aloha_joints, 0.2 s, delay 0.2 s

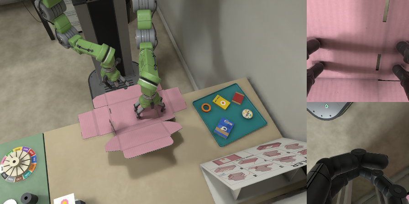R joints -32 -19 21 111 119 149 105, 318 -48 756, 0 0 -100, 70 72 0, 65, tips 18 22 112, 18 103 129, -18 7 144, -18 -4 144. L joints -14 15 22 74 124 144 48, 540 85 797, 1 0 -100, -2 100 0, 100, tips 18 58 147, 18 -58 146, -18 -58 146, -18 60 146. Torso joints 659. Base. Camera 1039 -62 1826, -46 15 -88, 30 95 1
[-0.237, 0.264, 0.391, 1.284, 2.156, 2.506, 0.839, 0.79, 0.018, 0.058, 0.147, 0.018, -0.058, 0.146, -0.018, -0.058, 0.146, -0.018, 0.060, 0.146, -0.561, -0.336, 0.371, 1.942, 2.073, 2.608, 1.832, 0.51, 0.018, 0.022, 0.112, 0.018, 0.103, 0.129, -0.018, 0.007, 0.144, -0.018, -0.004, 0.144, 0.659, 0.000, 0.000, 0.000]

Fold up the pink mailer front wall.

[-0.237, 0.265, 0.370, 1.282, 2.178, 2.479, 0.856, 0.80, 0.018, 0.059, 0.147, 0.018, -0.058, 0.147, -0.018, -0.058, 0.147, -0.018, 0.053, 0.148, -0.538, -0.451, 0.811, 1.707, 1.824, 2.885, 1.559, 0.53, 0.018, 0.022, 0.112, 0.018, 0.105, 0.128, -0.018, -0.004, 0.139, -0.018, 0.009, 0.137, 0.659, 0.000, 0.000, 0.000]
